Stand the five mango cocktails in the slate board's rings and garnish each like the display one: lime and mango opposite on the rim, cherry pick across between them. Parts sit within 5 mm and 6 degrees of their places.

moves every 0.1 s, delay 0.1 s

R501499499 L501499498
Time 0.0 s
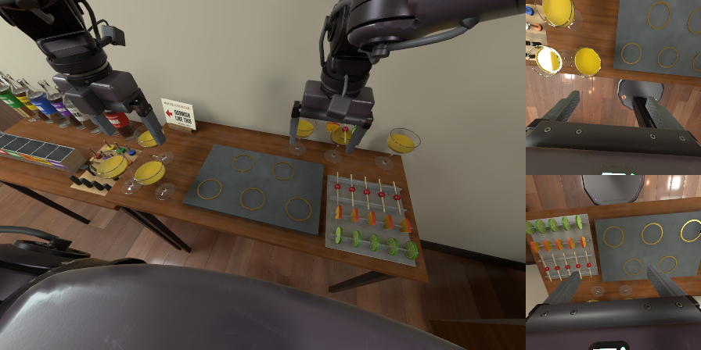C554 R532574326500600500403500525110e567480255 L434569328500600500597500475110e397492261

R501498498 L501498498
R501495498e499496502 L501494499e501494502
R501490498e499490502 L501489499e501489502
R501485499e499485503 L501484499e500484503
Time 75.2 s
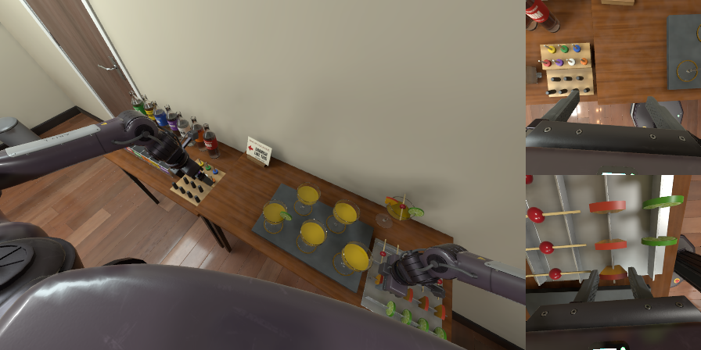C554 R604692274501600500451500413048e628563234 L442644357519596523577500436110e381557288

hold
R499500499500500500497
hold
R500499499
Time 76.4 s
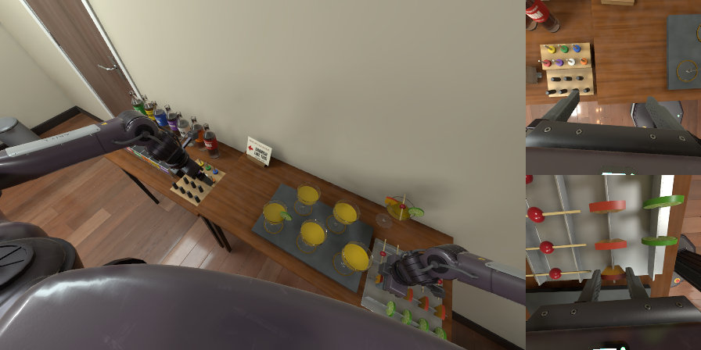C554 R604692274501600500451500413041e628563234 L442644357519596523577500436110e381557289

hold
hold
hold
R500500499500500500496
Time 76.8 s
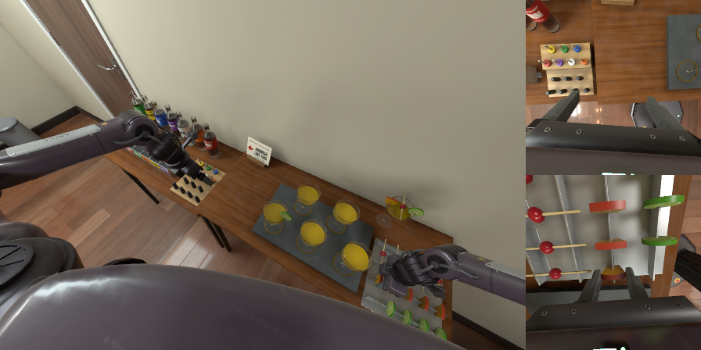C554 R604692274501600500451500413039e628563234 L442644357519596523577500436110e381557289

R500500499500500500509
R500500499500500500497
R500500499500500500496
R500497499500500500509
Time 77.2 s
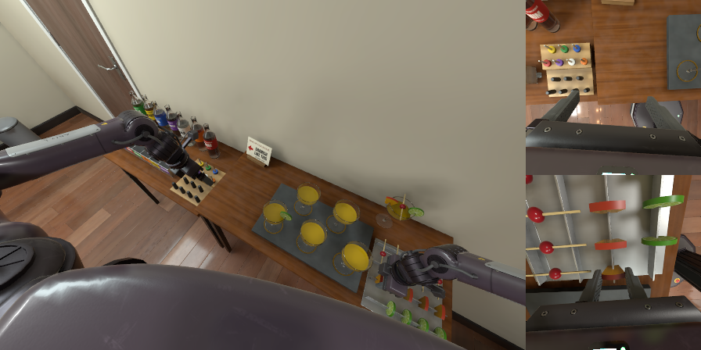C554 R604692274500600500451500413038e628563234 L442644357519596523577500436110e381557289

R500486499
R499473499500499500509
R493460498500495500500
R486451497500490500497
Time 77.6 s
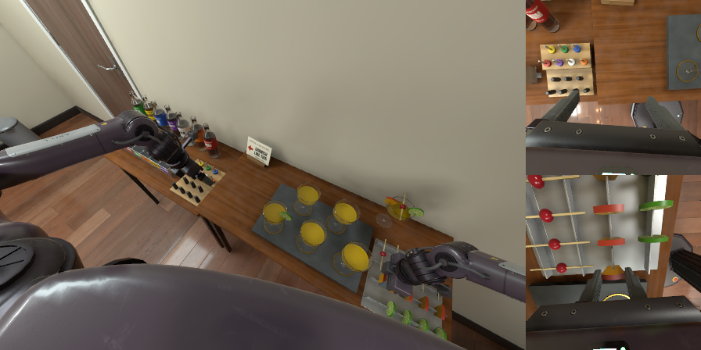C554 R604686274500600500451500413038e628560230 L442644357519596523577500436110e381557288

R482448496500487500509
R479448496500485500500
R476450498499483500500
R472453501499482500500
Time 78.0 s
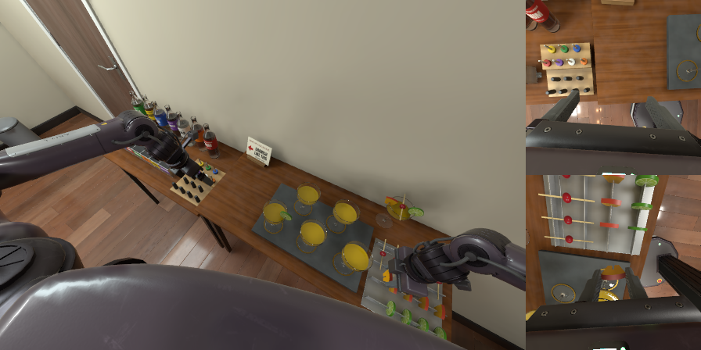C554 R596662273500600501471501404038e629553220 L442644357519596523577500436110e381557289

R466461507500481500500e501494520
R459470514500481500500
R454481521499482500500
R452491525499483500500
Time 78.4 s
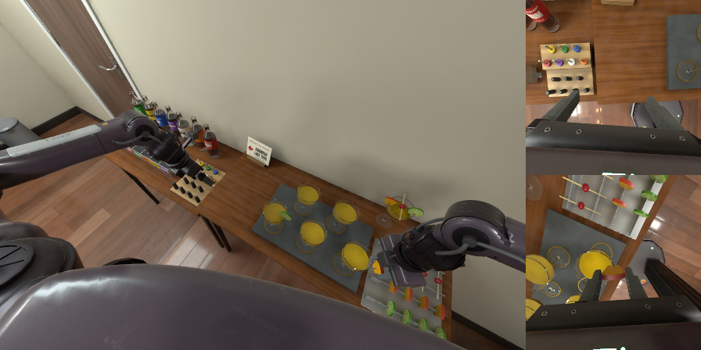C554 R580647278500600500499500400038e630551227 L442644357519596523577500436110e381557289

R451497527500483500500e481501570
R451499526500484501500e475496566
R452499526500485501500e467492563
R452500525500484500500e463495558
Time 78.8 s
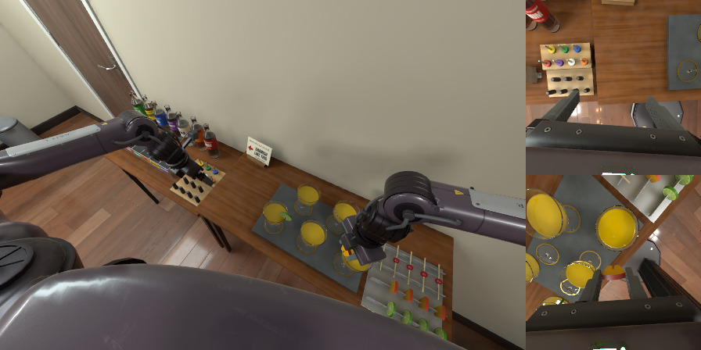C554 R559645289500600499523499403038e622551256 L442644357519596523577500436110e381557288

R453500526501484500500e459499550
R452499527501484501500e457495544
R452499527500484501500e453490540
R453500526500484500500e453494535
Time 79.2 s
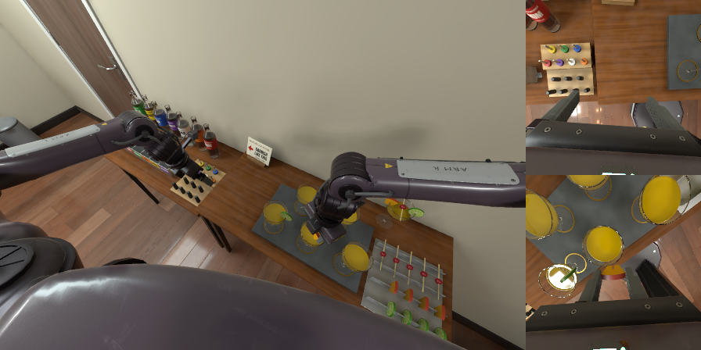C554 R538645302500600499546499411038e605548280 L442644357519596523577500436110e381557288

R454500527501484500500e453500528
R455502528501484501500e453502523 Le501502502
R458505531500484501500
R461509534500484501500
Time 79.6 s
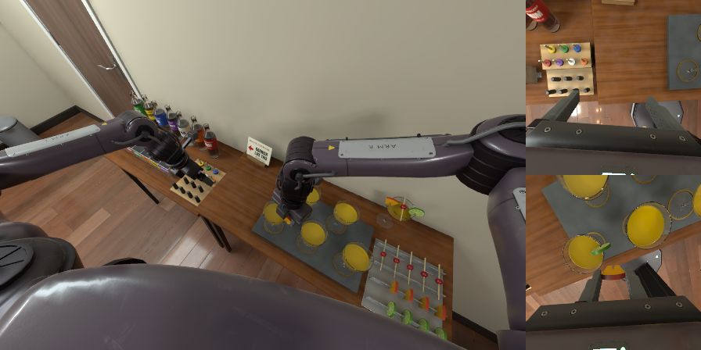C554 R518646315500600500567499425038e585547293 L443644357519595523577500436110e381557288

R467515537501484500500
R474518537501484500500
R483516529501488501500
R492511519501493501500
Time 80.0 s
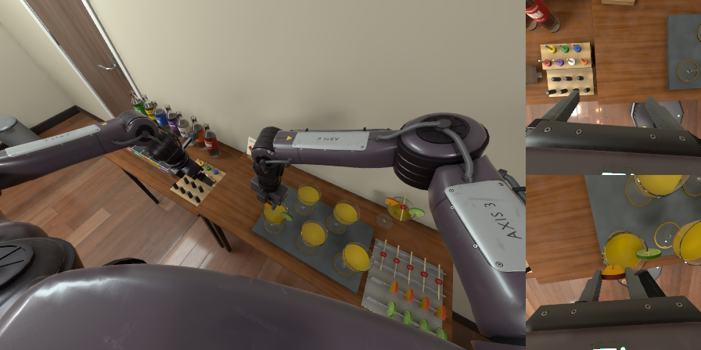C554 R506652330501600499581499441038e564550298 L443644357519596523577500436110e382557288

R498505508501497500500
hold
hold
hold
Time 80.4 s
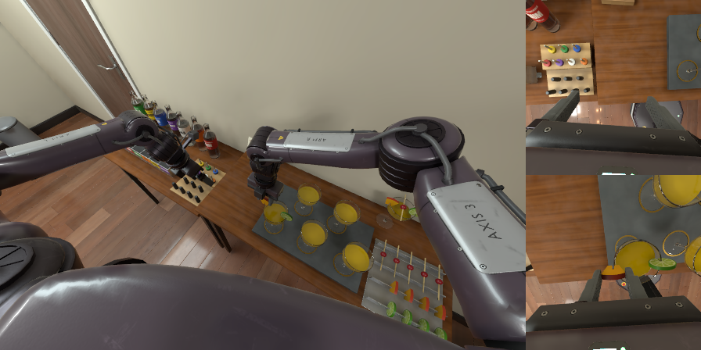C554 R503655335500600500585500447038e558552298 L443644357519596523577500436110e382557288

hold
hold
R502500498
hold
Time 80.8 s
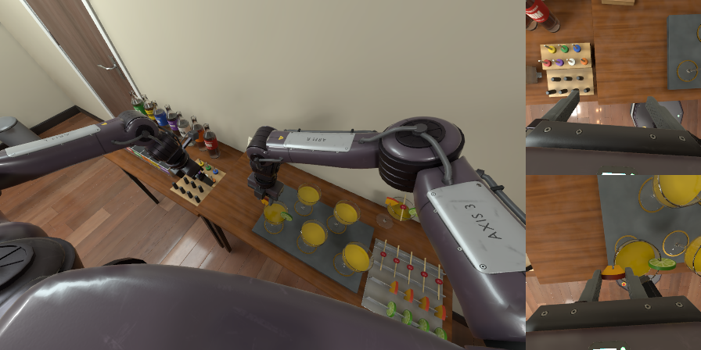C554 R503655335500600500585500447038e558552298 L443644357519596523577500436110e382557288

hold
R502499498
hold
hold
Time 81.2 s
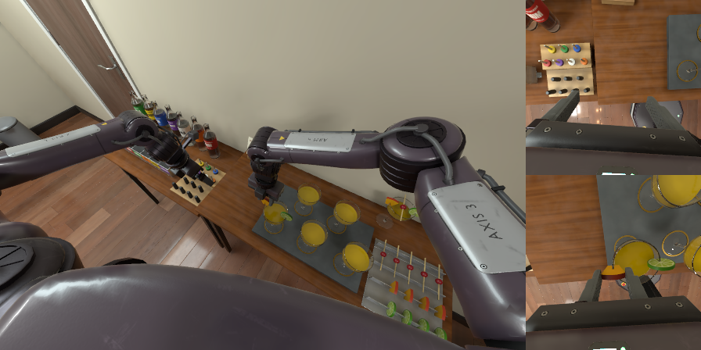C554 R503655335500600500585500447038e559552298 L443644357519596523577500436110e381557288

R500501498
R500503497500499501500
R500506497
R501506498501500500510
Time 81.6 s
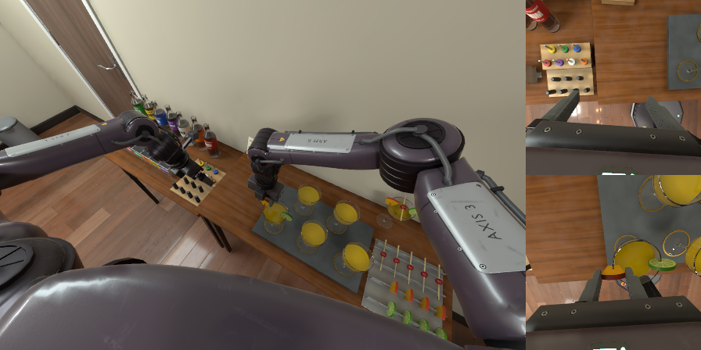C554 R503656335500600500585500447038e559553298 L443644357519596523577500436110e382557288

R500503498501500500503
R500501498
R501504498
R501507498
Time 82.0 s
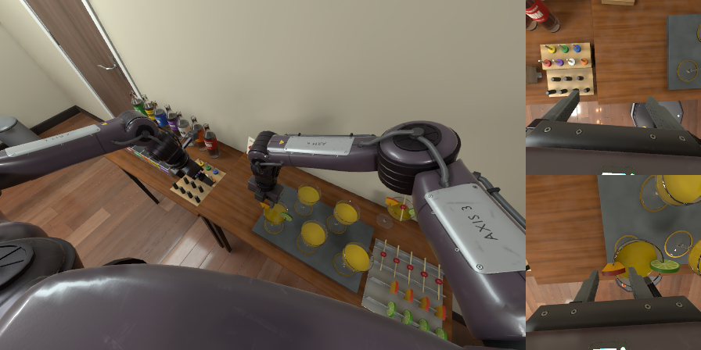C554 R503658334500600500585500447046e559554298 L443644357519596523577500436110e382557288

R501507498
R502507498500500500510
hold
hold
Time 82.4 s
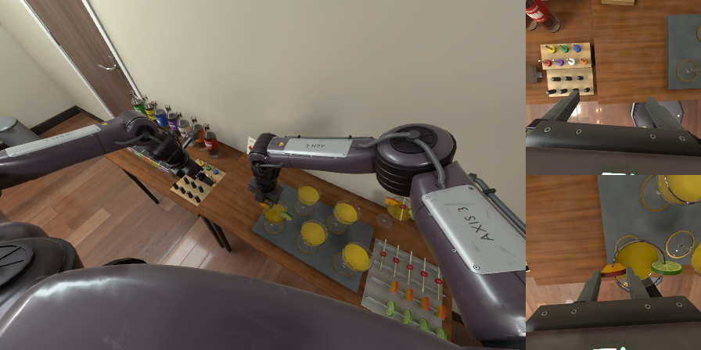C554 R503660335500600501585501447041e558555299 L443644357519595523577500436110e382557289

hold
R500498499
R500486498
R503476497500501500497
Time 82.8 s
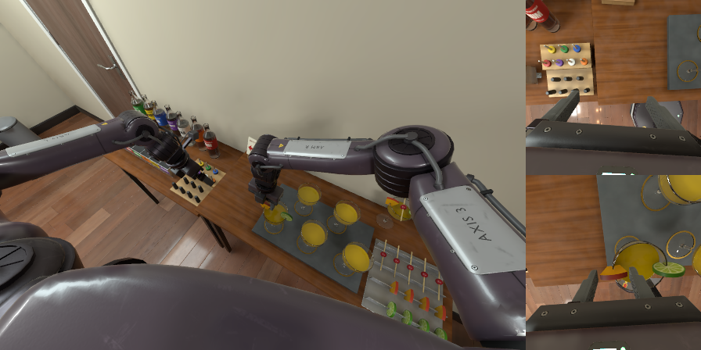C554 R503661334500600500585500447051e558556298 L443645357519596523577500436110e382557288

R515476496500508500500
R528482494500517500500
R540488493500525500496
R548492491499530500500
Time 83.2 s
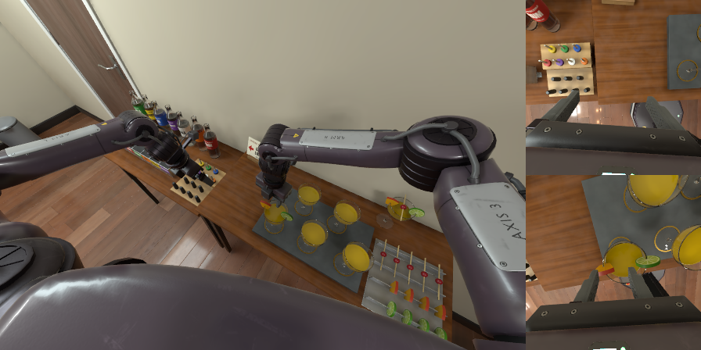C554 R509652333500600501578500437048e567551298 L443644357519595523577500436110e382557288

R551494490499532500497
R551494489500533500500
R550494489500532500497
R549494489500532500500
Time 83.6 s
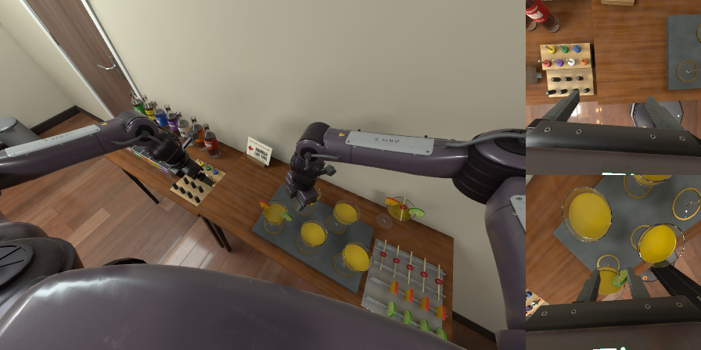C554 R533649329500600500534500406040e587552291 L443644357519596523577500436110e381557288

R549494489500532500497
R549495489500532500500e533497476
R549496488499532500497
R549497486500532500500
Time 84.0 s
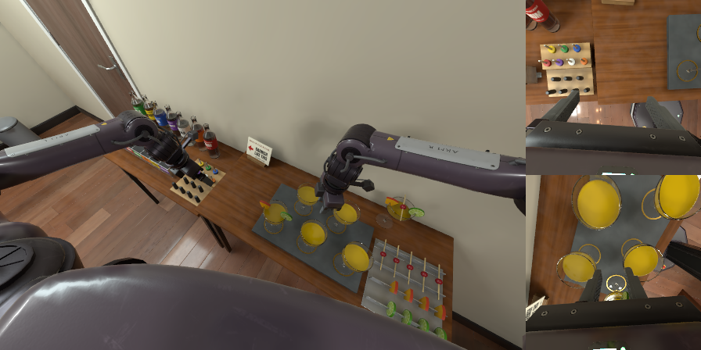C554 R554647324500600500486500401035e604552280 L443644357519596523577500436110e381557288

R550499483500532500497
R549500482500532500500
R546505481500532500497
R543512480500532500500
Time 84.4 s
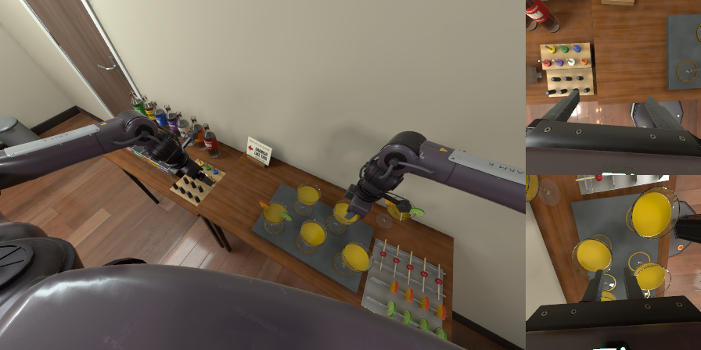C554 R575647317500600501440500420029e617552265 L442644357519595523577500436110e381557288

R538518480500532500497e514505473
R535523480500532500500e510506477
R531529480500532500500e508508479
R529533479500532500500
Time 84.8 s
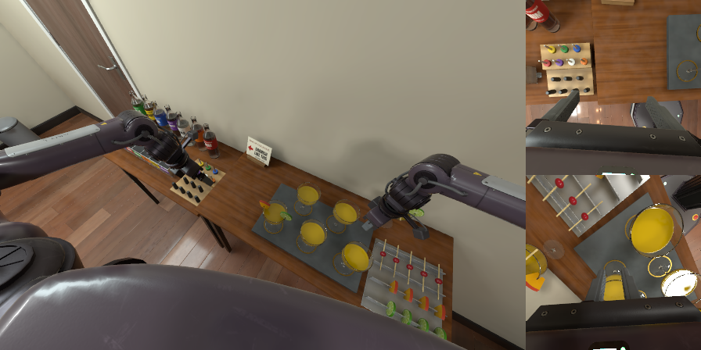C554 R591656309500600500409500458026e624555252 L442644357519596523577500436110e381557288

R529535479500532500500
R529536479500532500500
R528537479500532500500
R527536479500532500500
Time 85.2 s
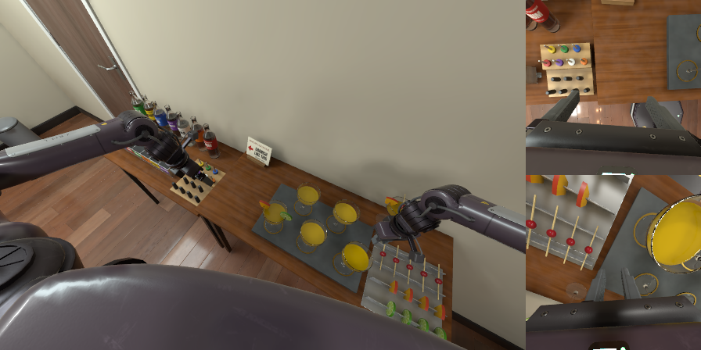C554 R604672300500600500400500506026e626560243 L442644357519596523577500436110e381557288

R525533481500529500500
R521527484501524500500
R513517489501516500500
R506508494500508500500
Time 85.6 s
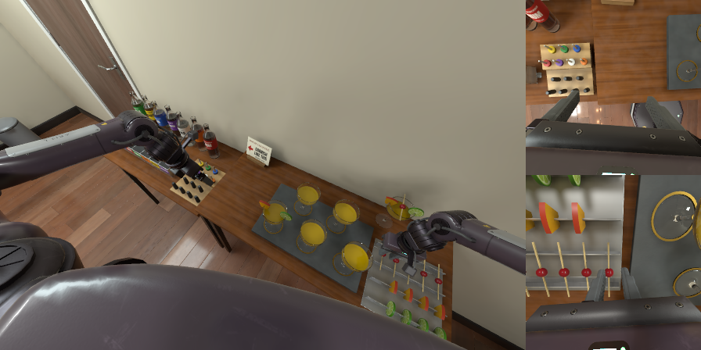C554 R614685292500600500411500545026e626565238 L442644357519596523577500436110e381557288

R502502498500503500500
R500500500
hold
hold
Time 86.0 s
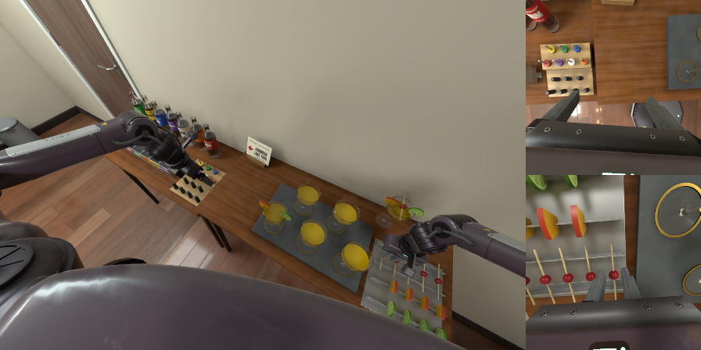C554 R615687292500600500413500549026e626566238 L442644357519596523577500436110e381557288

hold
hold
R499499499
hold
R499499500
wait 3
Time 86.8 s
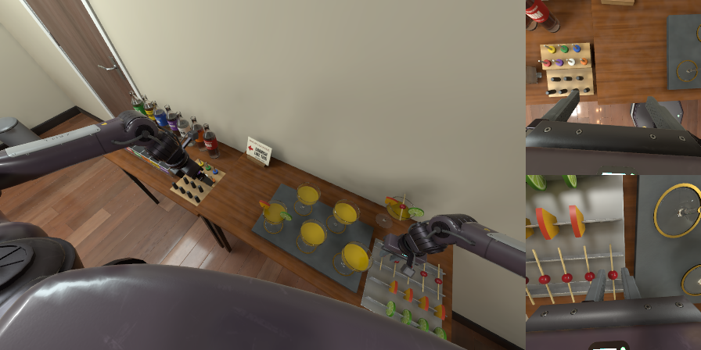C554 R614687292500600500413500549026e626566238 L442644357519596523577500436110e381557288

R500504497500500500496
R501509496
R501515496
R500518498e495508511
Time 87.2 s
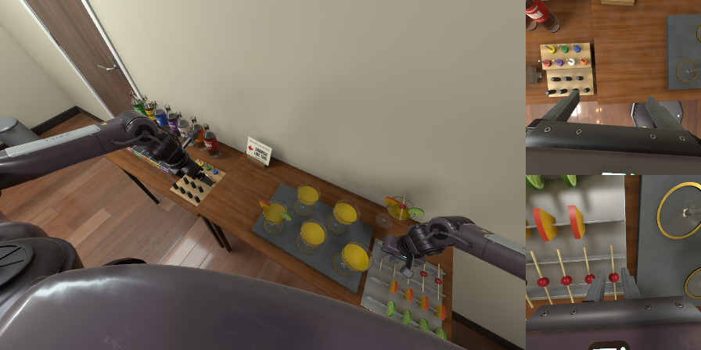C554 R615690291500600500413500549022e626567239 L442644357519596523577500436110e381557288

R500517499500500499496
R500513500
R500507498500500500496
hold
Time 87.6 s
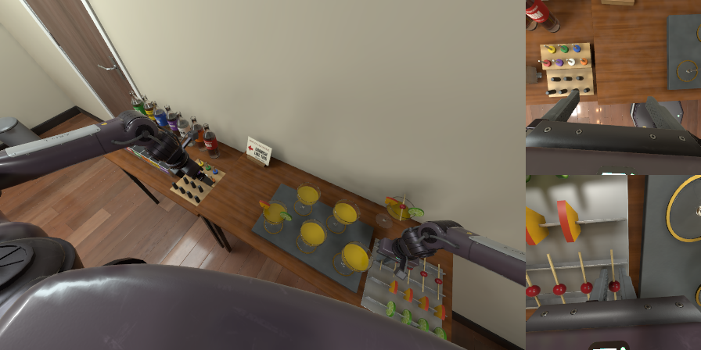C554 R615696291500600500413500549014e624570242 L442644357519596523577500436110e381557288

R500499499501500500497
hold
R500499499500500500497
hold
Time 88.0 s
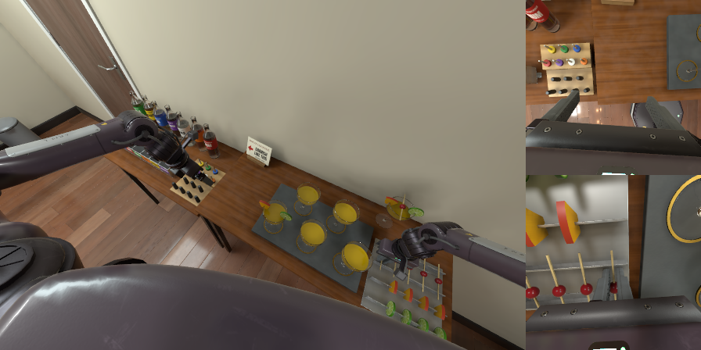C554 R615697291500600500413500549005e624570242 L442644357519596523577500436110e381557288

R500499500500500500497
hold
hold
R500497499
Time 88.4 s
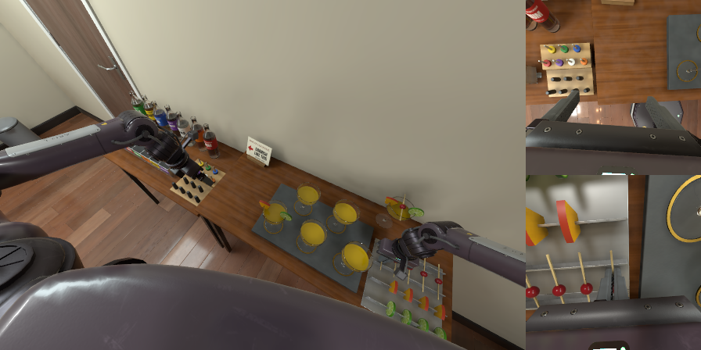C554 R615697291500600500413500549003e624570242 L442644357519596523577500436110e381557288

R499486499500499500500
R498473499500497500506
R495460500500487500500
R492451502500478500500
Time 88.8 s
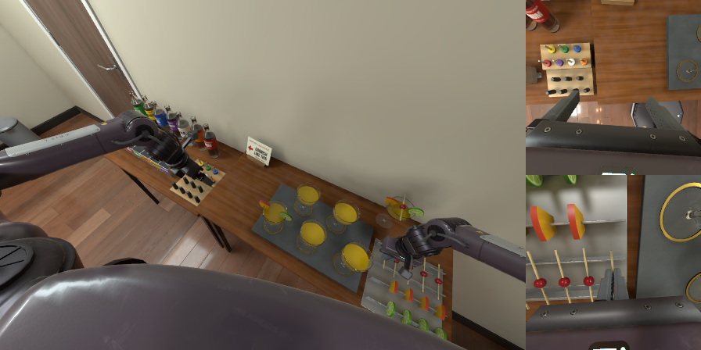C554 R614691291500600500412500547003e625567239 L442644357519596523577500436110e381557288

R491447503500474500500
R491447503500473500500e505478491
R490447503499473500500
R490447502499473500500
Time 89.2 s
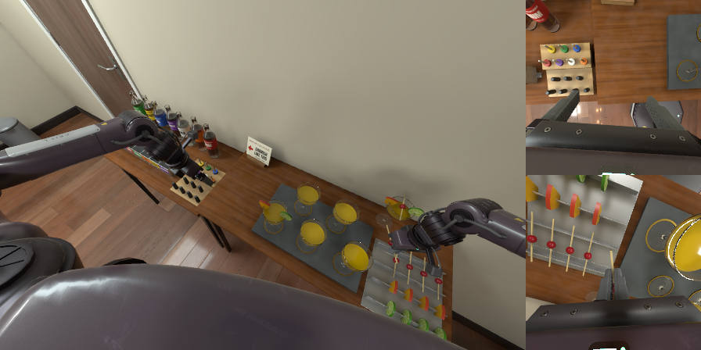C554 R610665293500600501400500507003e629557233 L442644357519596523577500436110e381557289

R489448503499472500500
R486449504500472500500
R478455507500470500500
R469463511499468500500
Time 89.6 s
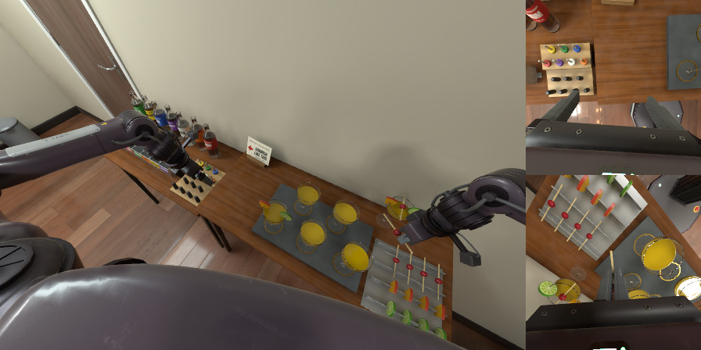C554 R605643295500600501406500466003e629551229 L442644357519596523577500436110e381557288

R460475516499468500500e494487537 Le501500502
R454486519500470500500e490480545 Le501500502
R451493520500472500500e484477551
R450498519500473500500e480477551
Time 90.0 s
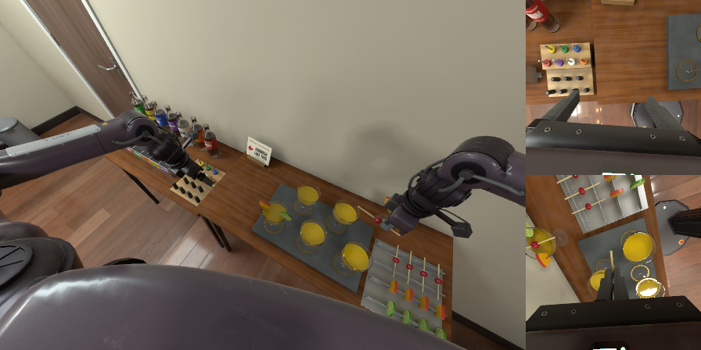C554 R587634303500600500432500426003e627546242 L442645357519596523577500436110e381557289

R451499518500473500500e475482550
R451499518500473500500
R450499519500474501500
R451500519500474501500
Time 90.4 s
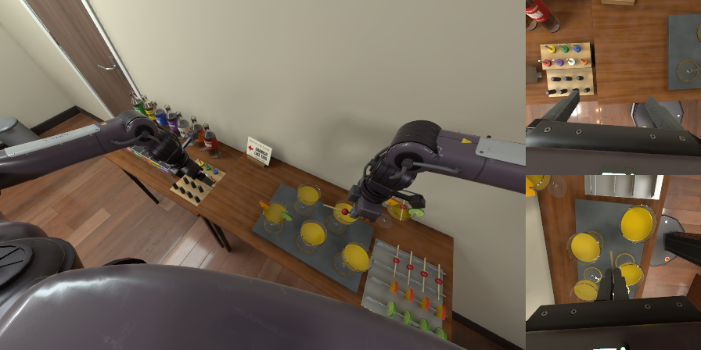C554 R568633311501600500463500407003e618538263 L442644357519596523577500436110e381557288

R452500519501474500500e465496538
R451499519501473500500e461497536
R451499518500473501500e457496533
R451500518500474501500
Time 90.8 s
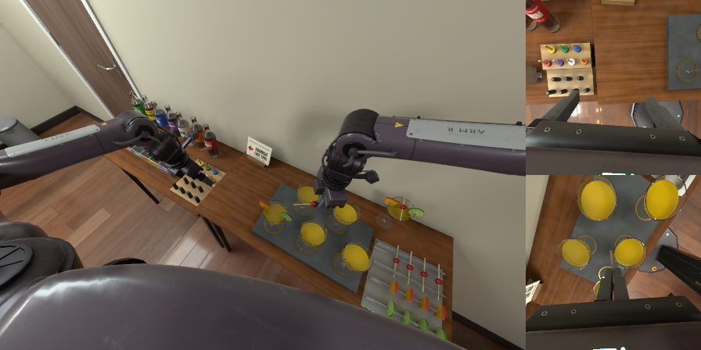C554 R547634320501600500503500400003e602537281 L442644357519596523577500436110e381557288

R452502519501473500500
R454506518501471500500
R461515515500470500500
R469525512500470501500
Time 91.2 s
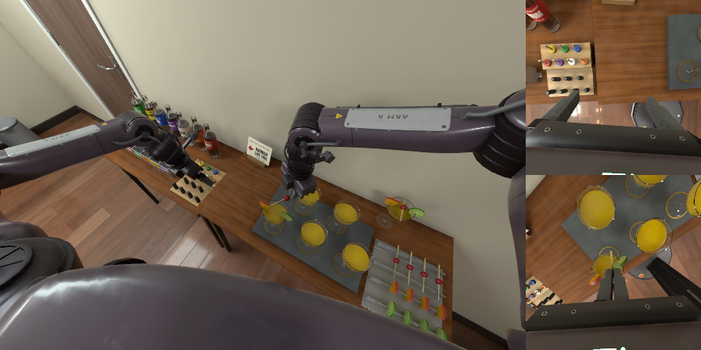C554 R523636330501600500549499413003e583537292 L443645357519596523577500436110e381557288

R480537507501470501500
R491542503501472500500
R498534500501480500500
R500522499500488501500
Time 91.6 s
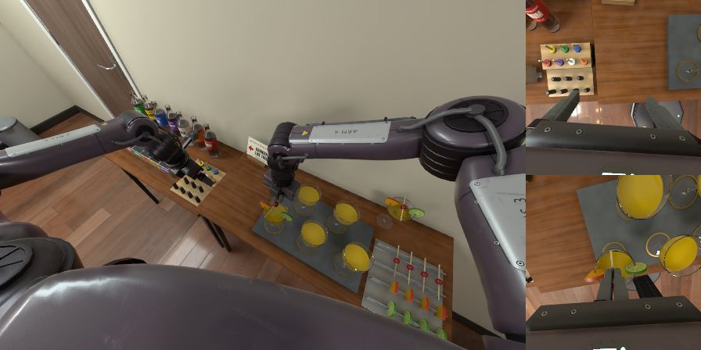C554 R515652333501600500581499441003e569544297 L443645357519596523577500436110e382557288

R501510499500494501500
hold
R501499498
hold
hold
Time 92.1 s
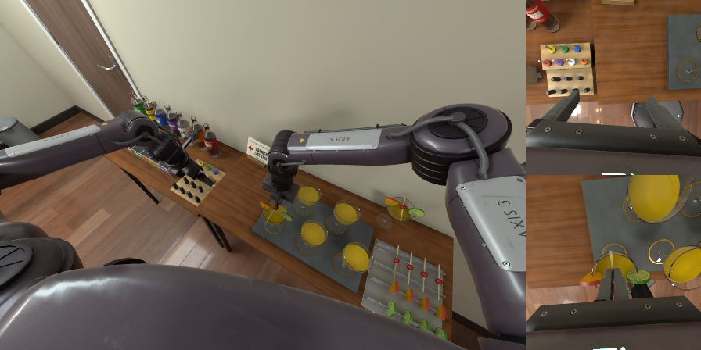C554 R515656333500600500585500448003e568547297 L443645357519596523577500436110e381557288

hold
hold
R502499498
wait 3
R501504499
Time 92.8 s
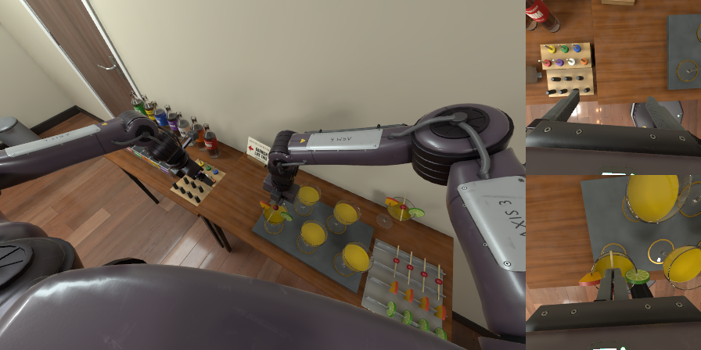C554 R516656333500600500585500448003e568547297 L443645357519596523577500436110e381557288

R502509500
R502512499501501500500
R501513499
R501512498500500500500
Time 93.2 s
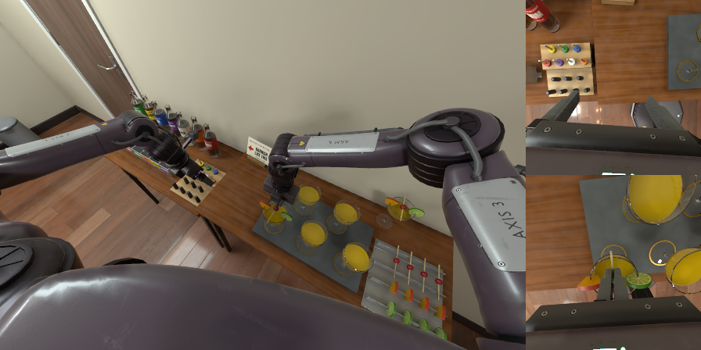C554 R516660333500600500585500447003e567549297 L443645357519596523577500436110e381557288

R501509498500500500512
hold
R501501499
hold
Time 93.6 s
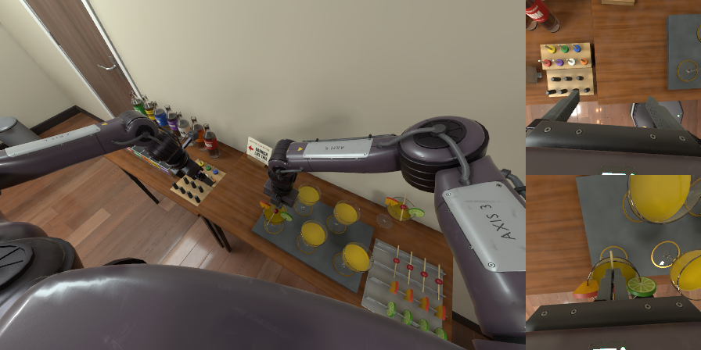C554 R516664333500600500585500447003e566552298 L443645357519596523577500436110e381557288

hold
hold
R500497498
R500486498
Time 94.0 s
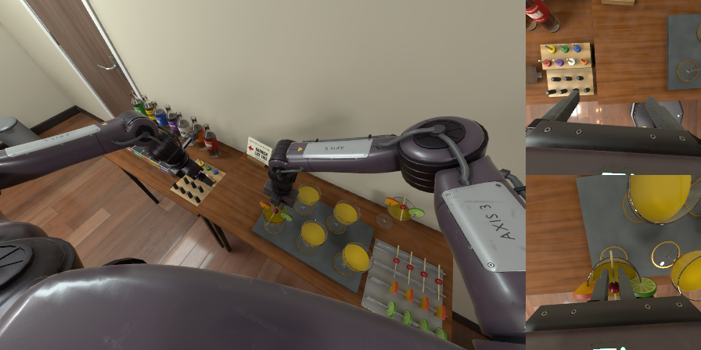C554 R516664333500600500585500447015e566552298 L443645357519596523577500436110e381557288

R502474498500500500540
R508470493500502500500
R515473486500506500500
R527481476500511500500
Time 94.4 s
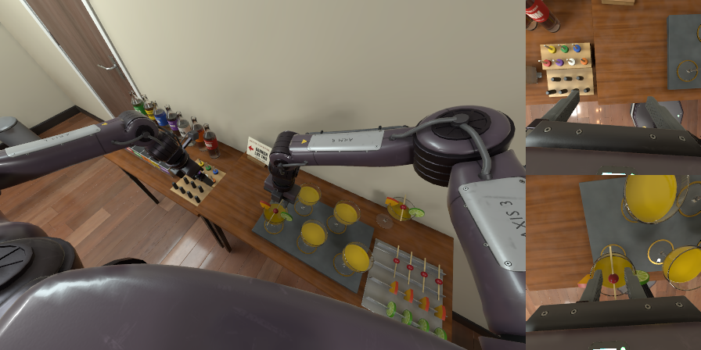C554 R517655332500600500584500446043e570546297 L443645357519596523577500436110e382557288

R537489467500515500500
R542493463500517500500e546494482
R542494462500518500500e543494479
R541494463499518500500e541496476
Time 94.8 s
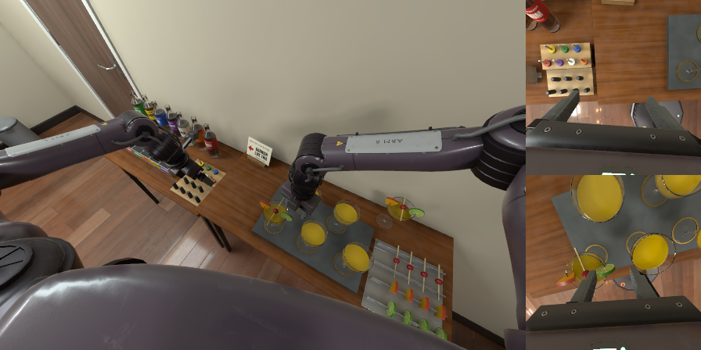C554 R531649320500600501571500429055e588542291 L443645357519595523577500436110e381557288

R541494463499517500500e542497471
R541494462500517500500e542496466
R542495462500518500500
R543497463500518500500
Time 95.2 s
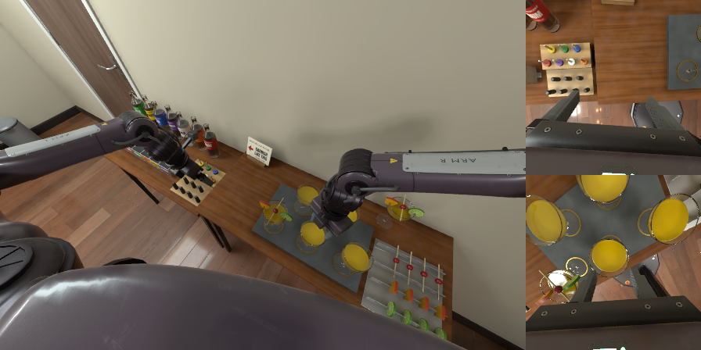C554 R548647304500600501550501413055e607540277 L443645357519596523577500436110e381557288

R543498463500517500500
R542499463499517500500e535511442
R542502463499518500500e529515438
R540510463500518500500e523517435
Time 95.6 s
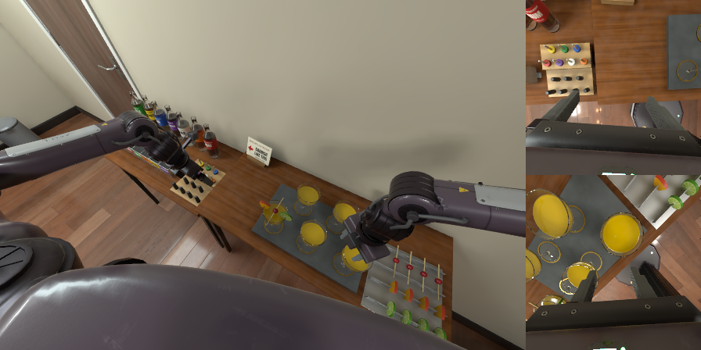C554 R566645288500600501524501403055e623542254 L442644357519596523577500436110e381557288

R538517465500518500500e515519435
R536526467500519500500e506516443
R534532470500519499500e502512453
R532536473500518499500e498509464
